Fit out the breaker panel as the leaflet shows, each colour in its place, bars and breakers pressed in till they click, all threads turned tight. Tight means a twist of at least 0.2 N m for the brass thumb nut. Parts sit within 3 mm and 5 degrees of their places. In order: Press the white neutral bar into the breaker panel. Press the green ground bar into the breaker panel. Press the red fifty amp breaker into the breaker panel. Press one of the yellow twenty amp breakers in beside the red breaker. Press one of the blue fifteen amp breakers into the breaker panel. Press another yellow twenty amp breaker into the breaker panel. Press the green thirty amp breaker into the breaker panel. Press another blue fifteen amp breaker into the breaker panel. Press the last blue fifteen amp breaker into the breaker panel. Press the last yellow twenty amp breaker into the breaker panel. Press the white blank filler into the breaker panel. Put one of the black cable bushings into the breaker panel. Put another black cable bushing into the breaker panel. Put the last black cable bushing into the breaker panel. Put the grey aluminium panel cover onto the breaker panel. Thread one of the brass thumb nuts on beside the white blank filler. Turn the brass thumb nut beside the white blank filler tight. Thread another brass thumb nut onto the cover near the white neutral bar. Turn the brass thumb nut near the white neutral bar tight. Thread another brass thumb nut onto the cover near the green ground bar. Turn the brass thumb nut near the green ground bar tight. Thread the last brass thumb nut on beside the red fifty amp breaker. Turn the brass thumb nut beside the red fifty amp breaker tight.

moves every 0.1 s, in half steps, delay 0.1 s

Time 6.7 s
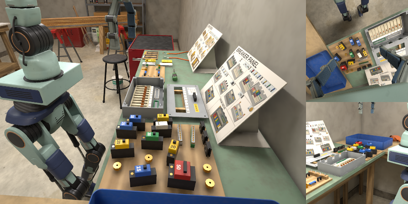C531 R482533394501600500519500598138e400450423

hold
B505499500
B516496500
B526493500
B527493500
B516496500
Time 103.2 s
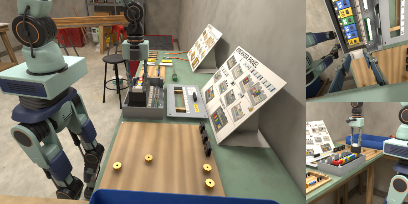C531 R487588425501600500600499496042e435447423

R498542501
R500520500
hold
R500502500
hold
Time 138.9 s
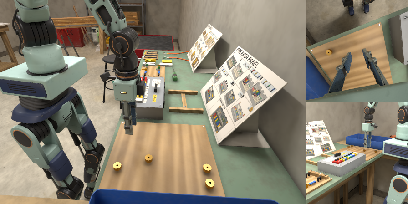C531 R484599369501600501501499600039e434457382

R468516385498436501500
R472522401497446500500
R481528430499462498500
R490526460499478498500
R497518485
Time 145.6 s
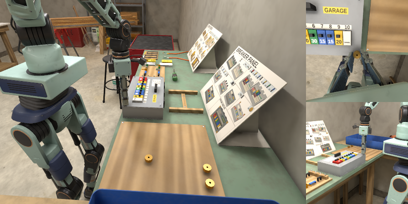C531 R474598419501600500503500400023e435467369

R498504501500618500500e505472544
R498504501500622500500
R498504501500618500500
R498504501500618500500
R498504501500620500500
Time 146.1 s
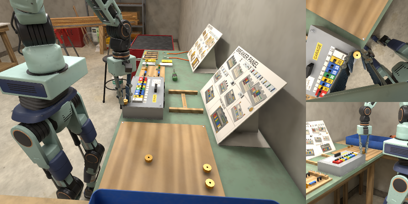C531 R474598419500600499413500451023e435458382

R498504501498622501500e507480547
R498504501498618501500
R498504501500618500500
R498504501500618500500
R498504501500620500500
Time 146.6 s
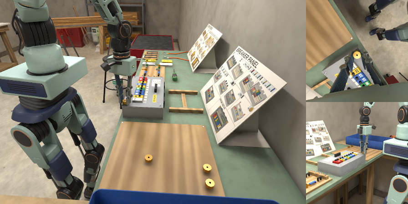C531 R474598419499600500417500556023e436453394

R498504501500620500500
R498504501500622500500e506492535
R498504501500620500500
R498504501500620500500
R498504501498620501500
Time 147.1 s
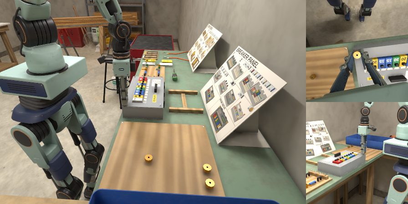C531 R474598419500600501513499599023e436450404

R498504501500620500500
R498504501500618500500
R498504501498618501500
R498504501500618500500e503498528
R498504501500620500500
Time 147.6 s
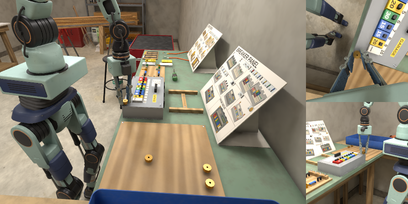C531 R474598419501600501594499534023e436449413

R498504501498620501500
R498504501498620501500
R498504501500622500500
R498504501500612500500
R498504501498570501500
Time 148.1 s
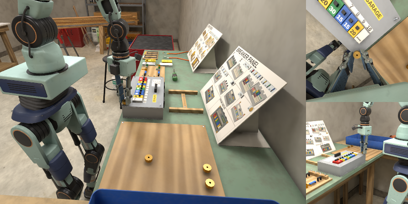C531 R474598419501600500573499431023e437448421

R498504501500526500500
hold
hold
R498504501500500500510
hold
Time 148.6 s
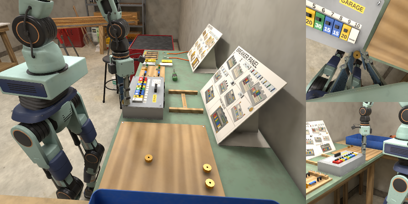C531 R474598419501600500557499418023e437448422

hold
hold
R500498500500492500500
R500496500500450500500e494498482
R503492500500406500500
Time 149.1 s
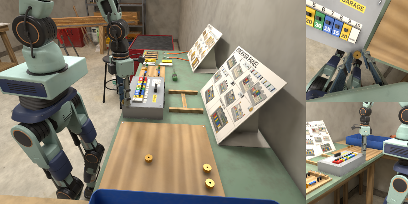C531 R474598419501600500562499422034e437448421

R502492499500384500500
R500494500501380502500
R500498500501380502500
R500500500500380500500
R500500500500380500500e501504464
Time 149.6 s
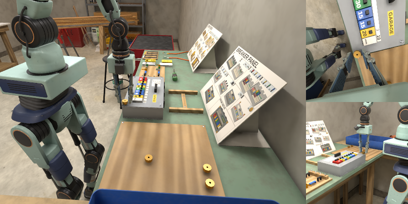C531 R474597419500600501598499518034e435448414

R500500500501382502500
R502500499501380502500
R500502500500382500500
R498502501502382499500
R498500501501380502500
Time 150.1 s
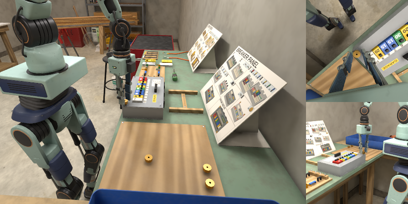C531 R474597419500600500527500596034e435449404

R500500500501380502500e499510458
R500500500500380500500
R499500498500382500500
R500500500500380500500e500516456
R502500499501378502500
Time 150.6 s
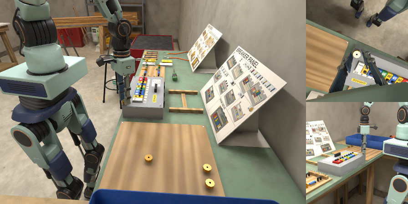C531 R474597419499600499425500566034e435452394

R500500500501380502500
R498502501500382500500
R498502501500380500500
R500500500500380500500e498526447
R502500499500380500500
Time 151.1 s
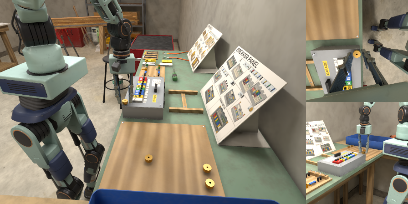C531 R474597419500600499408499460034e435458381

R500500500501380502500
R500500500501382502500
R500502500500380500500
R499504498500380500500e499540451
R500506500500380500500
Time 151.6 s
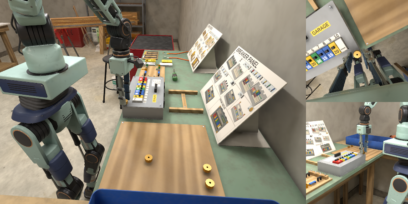C531 R474597419501600499496499400034e434468368

R500506500500390500480
R500504500500428500500
hold
hold
hold
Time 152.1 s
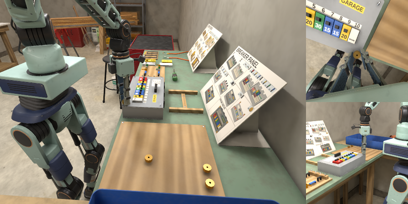C531 R474598419501600500557499418024e434472363

hold
R500500500500508500500
R500500500500550500500
R500502500500594500500e503476525
R498502501500616500500
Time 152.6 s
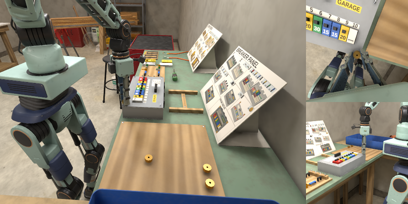C531 R474598419501600499535499406023e435470366

R498502501500620500500
R498502501500620500500
R498502501500620500500
R498502501500622500500e503470545
R498502501500622500500
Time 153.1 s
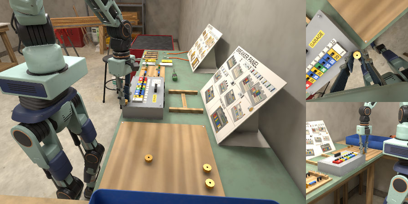C531 R474598419500600499431499428023e436461378

R500502503499620498500
R500502503499620498500
R500502503500618500500e502480543
R500502503500620500500
R500502503500622500500
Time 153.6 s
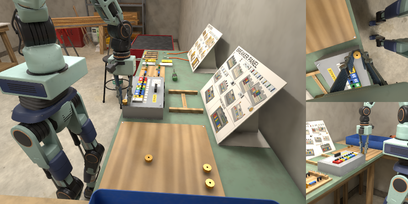C531 R474598419499600500405499531023e436454391

R500502503500622500500
R500502503500618500500
R501502502500620500500e502490536
R501502502500620500500
R501502502498618501500
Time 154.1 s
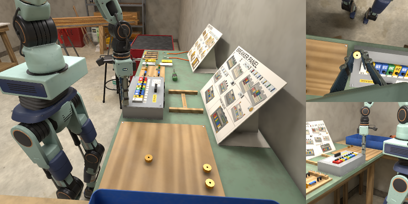C531 R474598419499600501487499599023e436451401

R501502502498618501500
R501502502497618500500
R501502502497622500500e502494533
R501500502498622501500
R501500502500620500500
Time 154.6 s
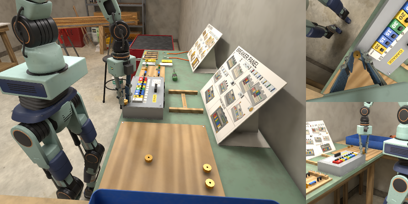C531 R474598419500600501583499555023e436449410

R501500502500620500500
R500500500498618501500
R500500500498620501500
R500500500498620501500
R500500500498610501500
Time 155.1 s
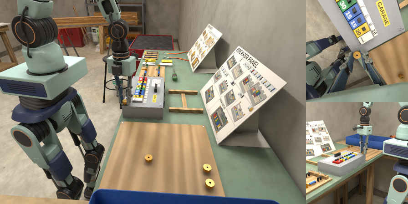C531 R474598419501600501586500449023e437448419

R500500500498570501500
R500500500500526500500
hold
hold
R500500500500498500510
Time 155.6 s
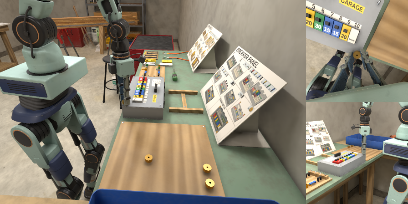C531 R474598419501600500556500417023e437448422

hold
hold
hold
R498500501500492500500
R498498501500450500500
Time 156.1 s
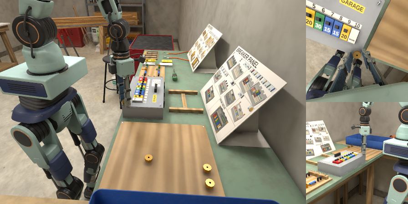C531 R474598419501600500558500418034e437448422

R501496502500406500500e494498472
R502494499500386500500
R502496499500380500500
R498498501501380502500
R498500501501382502500
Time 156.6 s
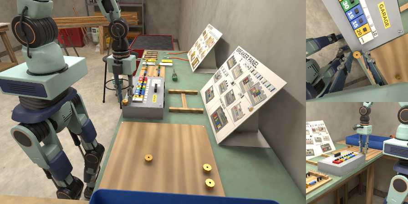C531 R474597419501600500600499495034e436448415

R500500500502380499500
R500500500502378499500e499504461
R500500500501378502500
R502500499501380502500
R500500500500380500500
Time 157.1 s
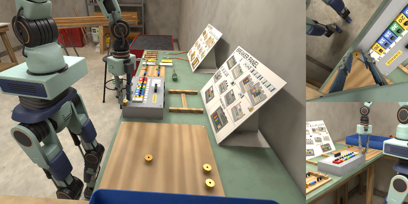C531 R474597419499600501547499588034e436449405

R497500500500380500500
R498500501500380500500e500510460
R502502499500382500500
R502502499501382502500
R500500500501382502500
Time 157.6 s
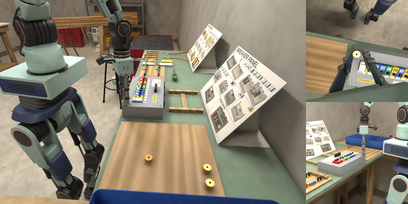C531 R474597419499600500441500581034e436452395

R500500500500380500500
R498500501500380500500e497518455
R498500501500378500500
R500500500501378502500
R500500500501382502500
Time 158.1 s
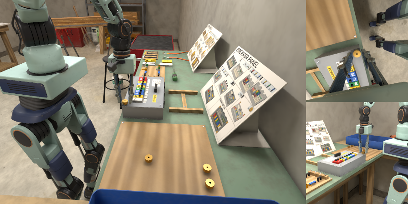C531 R474597419500600499402499482034e435457384

R500500500500380500500e497530445
R499500498502380499500
R500502500500380500500
R500504500500378500500
R500504500500380500500
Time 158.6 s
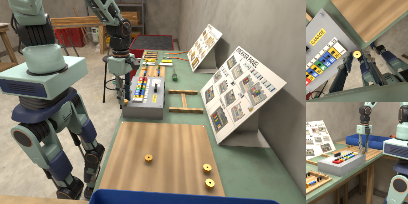C531 R474597419501600499474499403034e434466370

R500504500500382500500e500542453
R500504500500388500480
R500504500500432500500
R500502500500472500500
hold
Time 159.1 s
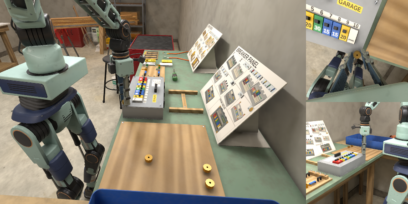C531 R474598419501600500557499418024e434473362

hold
hold
R500500500500510500500
R500500500500552500500
R500502500500594500500
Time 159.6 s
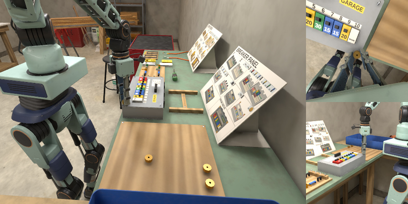C531 R474598419501600500551499414023e434471364

R500502500500616500500e506470535
R498502501500620500500
R500502503500620500500
R500502503500620500500
R500502503500620500500
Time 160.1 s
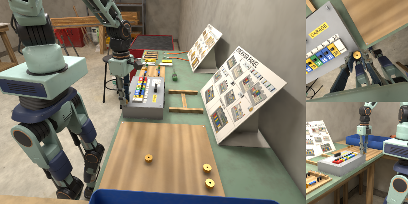C531 R474598419500600499449499414023e436463375

R500502503500620500500
R500502503500620500500e503476545
R500502503500622500500
R500502503500622500500
R500502503500620500500
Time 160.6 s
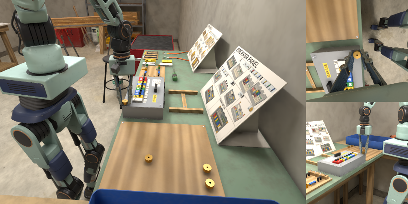C531 R474598419499600500400499509023e436456388

R500502503500620500500
R500502503500620500500e504486542
R500502503498620501500
R500502503498622501500
R501502502499618498500
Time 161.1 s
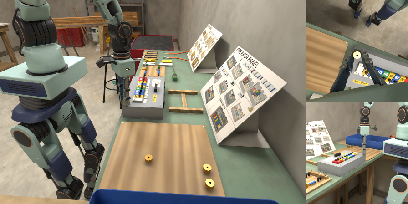C531 R474598419499600501465499594023e437451399

R501502502499618498500e502492536
R501502502498620501500
R501502502498622501500
R501502502498620501500
R501502502497622500500
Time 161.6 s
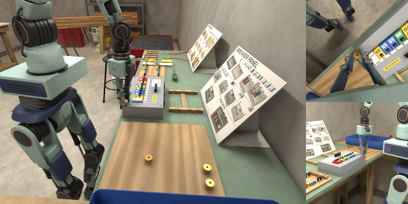C531 R474598419500600501569499572023e437449409

R501502502497618500500
R501502502498620501500
R501502502500620500500e502498526
R501502502500618500500
R501502502500620500500
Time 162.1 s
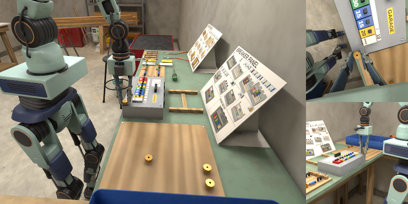C531 R474598419501600501595499469023e437448417

R501502502500612500500
R501502502500570500500
R501502502498528501500
hold
hold
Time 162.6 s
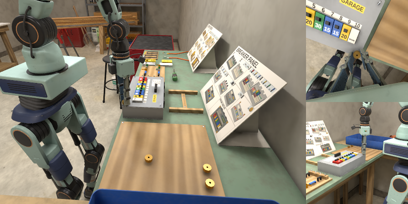C531 R474598419501600500556500417023e437448422

R501502502500498500510
hold
hold
hold
R497498500500492500500
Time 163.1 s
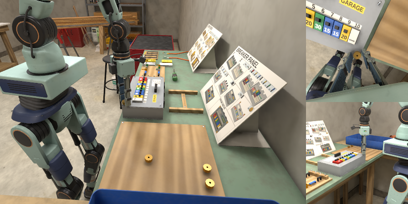C531 R474598419501600500557500418034e438449422

R497496500500450500500
R500496500500406500500
R500496500500384500500
R500496500501384502500e494500462
R500496500501384502500
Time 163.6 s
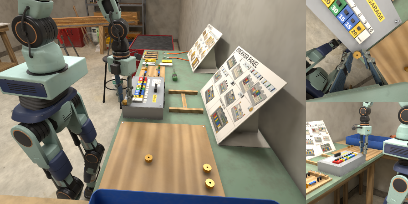C531 R474597419501600500596499473034e436448416

R502498499503382500500
R500500500502382499500
R499502498500380500500
R498502501500382500500
R500500500501380502500
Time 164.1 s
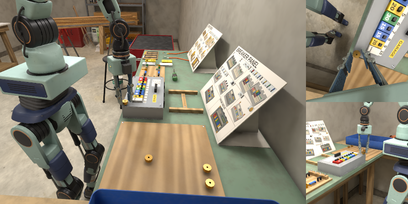C531 R474597419500600500568500574034e436449408

R500500500501382502500e502508459
R500500500500382500500
R500500500500382500500
R498500501501382502500
R500500500501380502500e500514456
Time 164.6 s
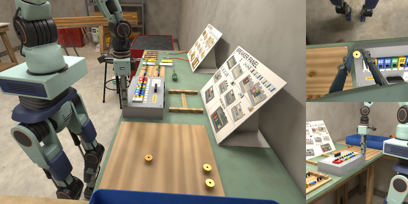C531 R474597419499600500464500593034e436451398

R500502500500382500500
R500500500502382499500
R500500500500380500500e499518451
R500500500500384500500
R500502500500384500500
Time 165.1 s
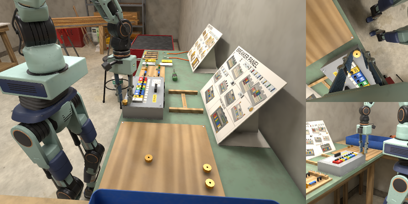C531 R474597419500600499400500509034e435456386

R500500500500382500500
R499500498501384502500e498530447
R500500500501380502500
R500500500500382500500
R500500500500382500500e497534452
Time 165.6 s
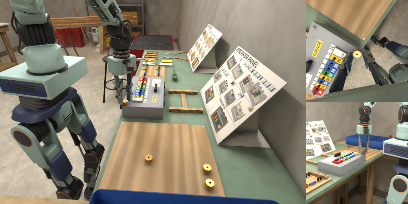C531 R474597419500600499446499416034e435463373

R500502500500382500500
R502504499500380500500
R500504500500388500500e499538458
R498504501500422500500
R499504498500456500480
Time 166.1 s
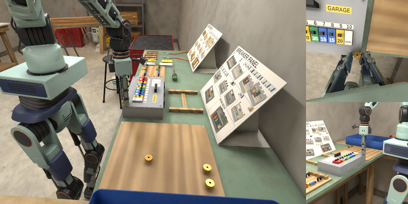C531 R474598419501600500547499412034e435473362

R500502500500482500500
hold
R500500500500500500500
hold
hold
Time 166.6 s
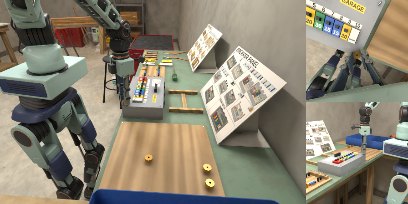C531 R474598419501600500558499419024e435473362

hold
hold
R500502500500548500500
R500502500500596500500
R500502500500614500500e503470535
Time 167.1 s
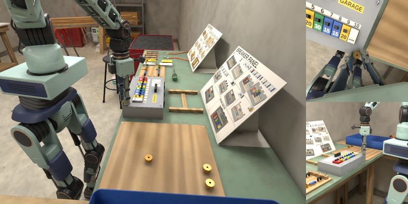C531 R474598419501600500538499407023e435470365

R500502503500614500500
R500502503500614500500
R500502503500616500500e504470542
R500502503500616500500
R500502503500614500500
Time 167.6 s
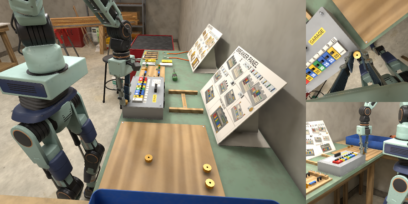C531 R474598419500600499437499423023e436462376

R500502503500614500500
R500502503499614498500e506476545
R500502503500616500500
R500502503500614500500
R500502503500616500500
